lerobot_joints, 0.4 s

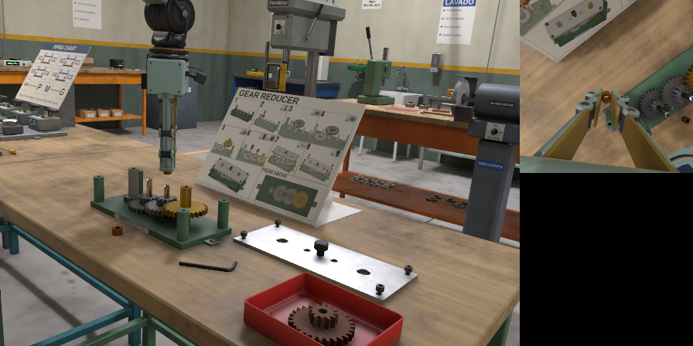R joints -1 32 112 0 36 46, 731 8 96, 1 0 -100, -72 -70 -1, 18. Torso joints 81. Base. Camera 37 -883 356, 74 63 -24, 66 -75 7
{"j1.pos": -0.6, "j2.pos": 32.0, "j3.pos": 111.7, "j4.pos": 0.1, "j5.pos": 35.8, "j6.pos": 46.3, "grip.pos": 10, "t1.pos": 81.0, "forward.pos": 0.0, "left.pos": 0.0, "turn_left.pos": 0.0}

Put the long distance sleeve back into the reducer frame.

{"j1.pos": 0.1, "j2.pos": 28.1, "j3.pos": 111.2, "j4.pos": 0.1, "j5.pos": 40.6, "j6.pos": 45.5, "grip.pos": 0, "t1.pos": 81.1, "forward.pos": 0.0, "left.pos": -0.1, "turn_left.pos": 0.0}
